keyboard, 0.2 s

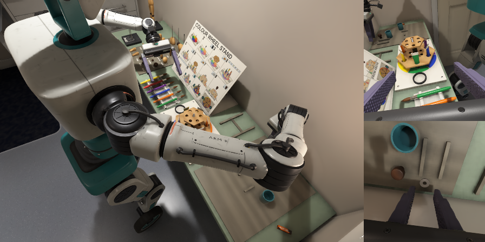R 427 739 403, 21 97 12, -47 0 88, 40. L -60 621 699, 34 47 -81, -92 0 -39, 128. Base. Camera 787, 2 82 58, 100 -2 0

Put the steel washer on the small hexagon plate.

R> f13
